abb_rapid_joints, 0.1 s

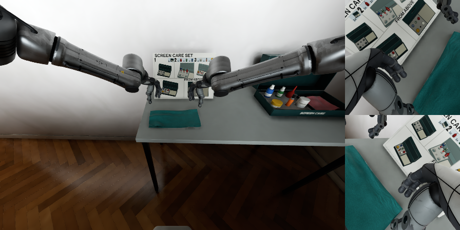R joints 105 56 -112 110 67 -37 66, 694 -124 120, -4 -2 -100, 91 41 -5, 56, tips 13 15 134, 25 87 136, 7 87 136, -11 44 71. L joints 111 49 -121 102 73 -29 65, 725 102 118, -4 2 -100, -90 42 5, 55, tips 13 -15 134, 26 -87 135, 7 -86 135, -11 -43 71. Torso joints 667. Base. Head 0 42. Camera 140 0 523, 74 0 -67, 0 -100 0
T_ROB_R: MoveAbsJ [104.8,56.4,-112.0,109.9,67.1,-37.4,65.7], vmax, fine, tool0;
T_ROB_R: g_MoveTo 55.9;
T_ROB_R: Set_thumb [12.6,14.5,134.2];
T_ROB_R: Set_index [25.4,86.5,135.6];
T_ROB_R: Set_middle [6.8,86.6,135.6];
T_ROB_R: Set_ring [-10.7,43.6,71.4];
T_ROB_L: MoveAbsJ [110.6,48.9,-120.7,102.4,73.3,-29.0,64.9], vmax, fine, tool0;
T_ROB_L: g_MoveTo 55.3;
T_ROB_L: Set_thumb [12.8,-15.2,134.0];
T_ROB_L: Set_index [25.7,-86.9,135.5];
T_ROB_L: Set_middle [6.7,-86.4,134.9];
T_ROB_L: Set_ring [-10.8,-43.3,71.3];
Set_torso [667.5];
Set_base [0.0,0.0,0.0];
Set_head [0.0,42.0];

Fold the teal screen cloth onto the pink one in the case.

T_ROB_R: MoveAbsJ [106.0,58.4,-113.0,112.2,70.4,-32.2,55.8], vmax, fine, tool0;
T_ROB_R: g_MoveTo 55.8;
T_ROB_R: Set_thumb [12.3,14.7,134.2];
T_ROB_R: Set_index [25.4,86.7,135.6];
T_ROB_R: Set_middle [7.0,87.5,135.6];
T_ROB_R: Set_ring [-10.7,43.6,71.5];
T_ROB_L: MoveAbsJ [111.1,49.2,-120.6,101.3,82.3,-24.2,49.1], vmax, fine, tool0;
T_ROB_L: g_MoveTo 55.4;
T_ROB_L: Set_thumb [13.1,-14.8,134.5];
T_ROB_L: Set_index [25.5,-86.2,135.4];
T_ROB_L: Set_middle [6.6,-86.4,134.9];
T_ROB_L: Set_ring [-10.9,-43.7,71.0];
Set_torso [668.3];
Set_base [-0.1,-0.1,0.0];
Set_head [0.0,41.8];
